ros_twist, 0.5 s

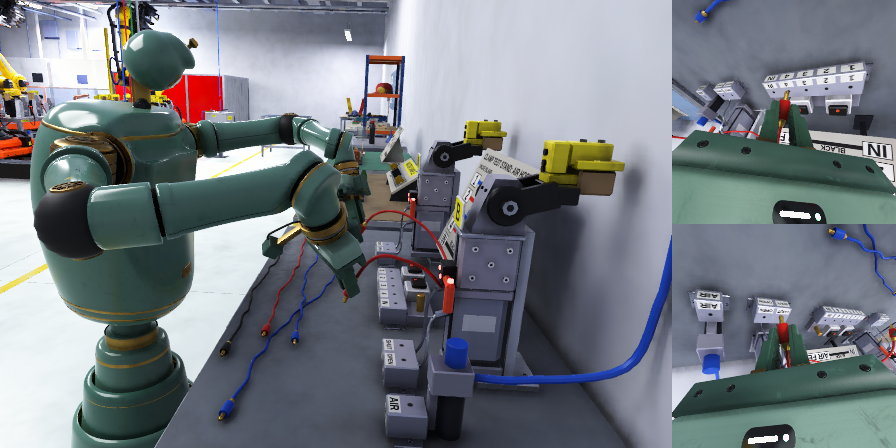R 551 -338 195, 29 41 -87, -53 82 21, 14. L 566 44 191, 29 -40 -87, 54 82 -20, 14. Base. Camera 559 -1049 494, -4 96 -27, 100 5 3

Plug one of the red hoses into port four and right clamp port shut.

right_twist: {linear: {x: 0.137, y: 0.107, z: -0.128}, angular: {x: -0.01, y: -0.59, z: -0.01}}
right_gripper: {position: 0.000}
left_twist: {linear: {x: 0.115, y: -0.085, z: -0.127}, angular: {x: 0.00, y: -0.60, z: 0.00}}
left_gripper: {position: 0.000}
cmd_vel: {linear: {x: 0.000, y: 0.000}, angular: {z: 0.000}}
